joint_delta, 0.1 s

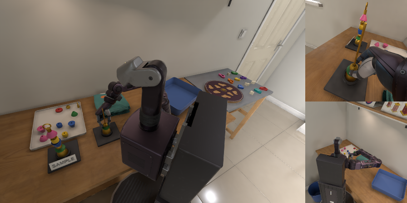R joints 73 65 -72 134 104 -54 18, 325 -67 81, -40 29 -87, 58 81 0, 11, tips 13 23 105, 13 54 105, 6 38 53, -8 36 48, -18 35 43. Torso joints 529. Base. Camera -62 280 656, 28 -72 -63, -90 -43 10

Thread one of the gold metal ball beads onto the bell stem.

R501500499501498501502489t500504499i500496499r500499501l500500500 B500500500
